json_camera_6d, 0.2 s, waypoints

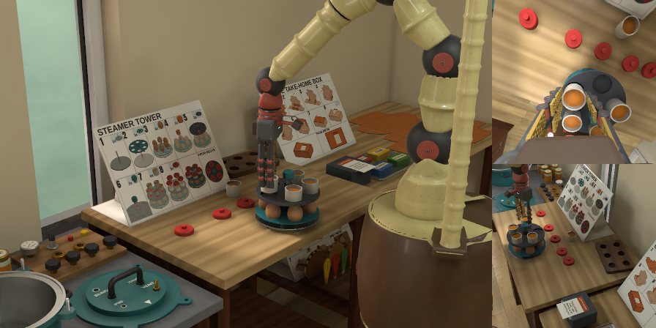R 66 37 2079, 0 93 36, 32 -34 89, 48. Base. Camera 928, 0 -93 -36
{"arm": {"position": [0.066, 0.037, 2.079], "rotation": [-0.947, -0.115, 0.300, 0.321, -0.336, 0.885], "gripper": 0.048}, "base": [0.000, 0.000, 0.000]}

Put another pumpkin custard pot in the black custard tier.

{"arm": {"position": [0.066, 0.040, 2.081], "rotation": [-0.946, -0.116, 0.302, 0.323, -0.335, 0.885], "gripper": 0.042}, "base": [0.000, 0.000, 0.000]}
